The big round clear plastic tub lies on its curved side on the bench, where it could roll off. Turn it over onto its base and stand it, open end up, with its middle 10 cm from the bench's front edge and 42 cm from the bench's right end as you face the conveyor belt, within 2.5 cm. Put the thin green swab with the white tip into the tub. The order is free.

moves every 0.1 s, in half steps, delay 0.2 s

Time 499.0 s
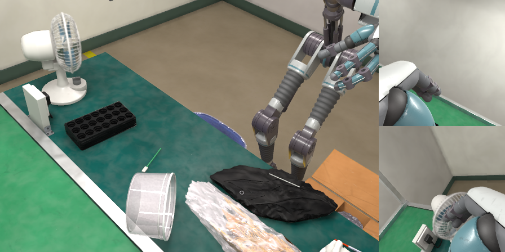C541 R460634559474560424413521546119t521486652i530630654m506630655e505582699 L588617441420560497508516598119t521513652i530370654m506370654e710677463

hold
L491510499t500497501i500503501m500504500
L477528496t500493501i500507501m500507500
L460550491504500500500t500490501i500510501m500510500
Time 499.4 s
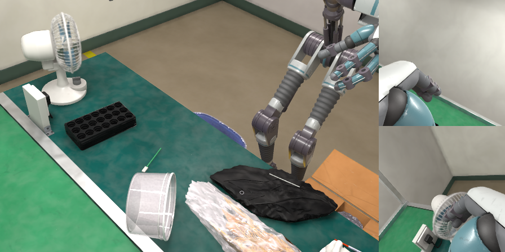C541 R460634559474560424413521546119t521486652i530630654m506630655e505582699 L588617441420560497508517598119t521513652i530370654m506370654e710677463

L446568486508500504500t500489500i500510500m500511500
L435582486512500504500t500490500i500510500m500511500
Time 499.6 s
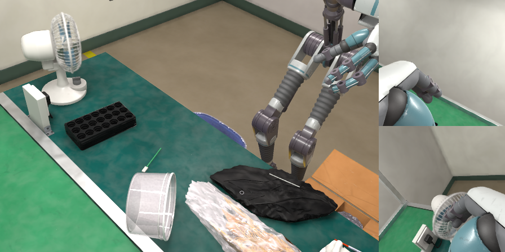C541 R460634559474560424413521546119t521486652i530630654m506630655e505582699 L585621440420560497508516598112t522508653i530376655m506375654e709679464

L432588485515500505500t500490500i500510500m500511500
L432586485515500505500t500489500i500511500m500511500
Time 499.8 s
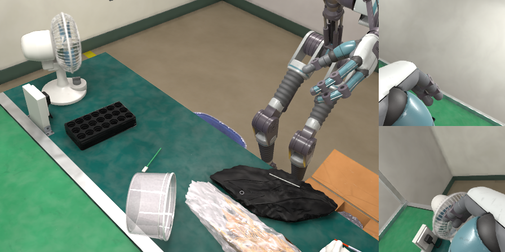C541 R460634559474560424413521546119t521486652i530630654m506630655e505582699 L579629439419559499508513599099t522501653i530383655m506382654e706684466

L432586485515500505500t500489500i500510500m500511500
L433586486515500505500t500488500i500510500m500511500e465548526
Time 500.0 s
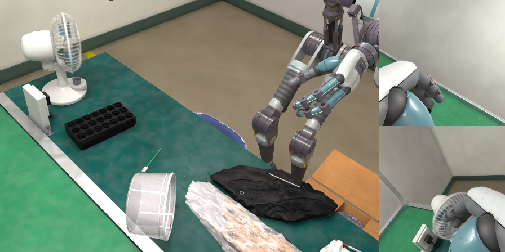C541 R460634558474560424413521546119t521486652i530630654m506630655e505581699 L571639437418557503508507599086t522496653i530389655m506389654e701690468

L433588486515502507500t500489500i500511500m500511500
L432588485515500507500t500490500i500511500m500511500
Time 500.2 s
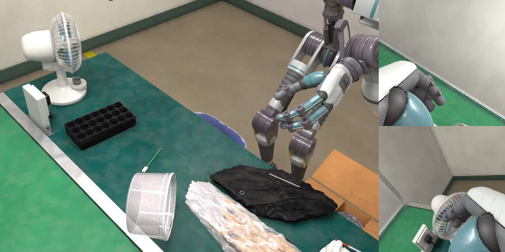C541 R460634559474560424413521546119t521486652i530630654m506630655e505582699 L564648436417556506509501600072t522489653i530396655m506396654e697696471

L432588485517500505500t500492500i500505500m500505500
L432586485517500505500t500498500i500504500m500504500
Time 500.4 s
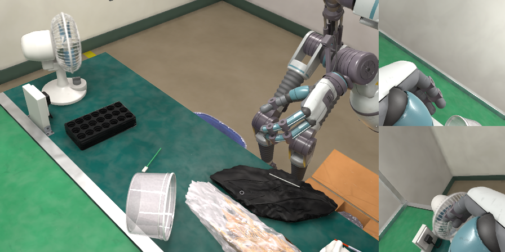C541 R460634559474560424414521546119t521486652i530630654m506630655e505582699 L557657435416553510510496599058t522482653i530403655m506403655e693701474

L433586486515500505500t500498500e459536528
L432588489515500505500i500504500e459534528
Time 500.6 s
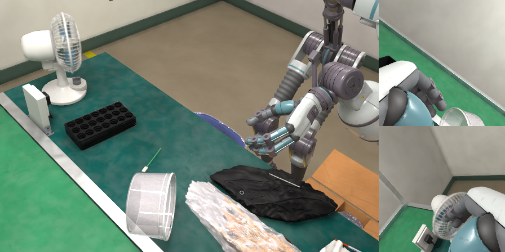C541 R460634559474560424413521546119t521486652i530630654m506630655e505582699 L550666433415551514510490599050t522477653i530407655m506407654e688705477

L432588489515500505500t500491498i500508498m500504499e455532529
L433586491515500505500t499500500i500501500m500501500e454530530
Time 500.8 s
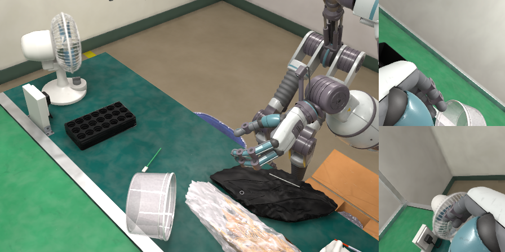C541 R460634559474560424414521546119t521486652i530630654m506630655e505582699 L542675432414549517511484598048t522477653i530408655m506408654e684709480

L431586493512500504500t500501500i500498500e451528529
L435580496508498504500t500503501m500498501e455524527
